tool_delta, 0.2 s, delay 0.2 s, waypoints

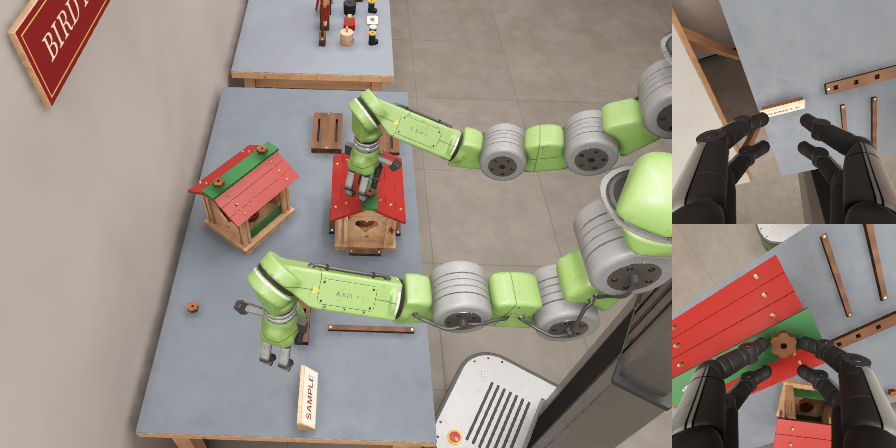R 83 1023 934, 0 100 0, -47 0 -88, 33, tips 19 -24 147, 18 24 147, -18 23 146, -18 -23 146. L -88 1003 483, 0 100 0, 31 0 95, 34, tips 18 25 146, 18 -25 147, -18 -25 147, -18 25 147. Base. Camera 1254, 1 78 62, 100 -1 0

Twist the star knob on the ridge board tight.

R507514500500500391501t500500500i500501500m500500500r500500500 L499500500501500502501i500500500m500500500r500500500 B500500500
